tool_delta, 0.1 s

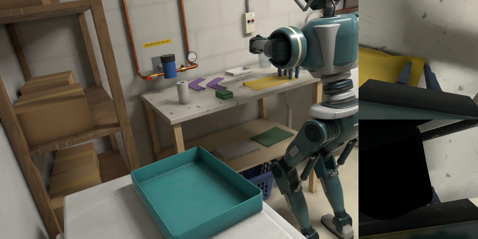R 628 497 1652, -5 100 -1, 94 5 34, 35. L 596 497 1750, -5 100 0, 94 4 35, 34. Base. Camera 1390, -5 38 92, 99 14 0

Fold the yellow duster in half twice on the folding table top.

R500493506500499500482 L500495506500499500484 B500500500
